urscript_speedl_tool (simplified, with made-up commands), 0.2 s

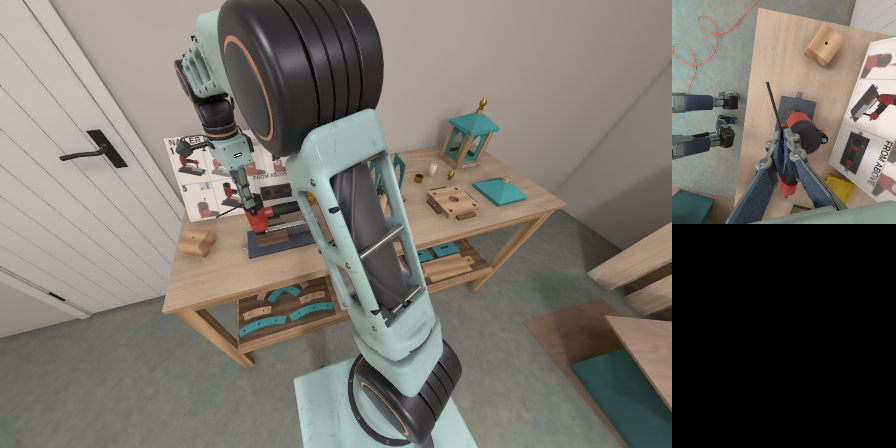R -240 393 465, 0 100 0, -68 0 73, 3. Base. Camera 619, 0 72 69, 100 0 0

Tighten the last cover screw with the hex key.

speedl(in_tool([-0.001, 0.011, 0.000, -0.01, -0.01, 2.21]), a=5)
rq_move(255)
set_base([0.000, 0.000, 0.00])
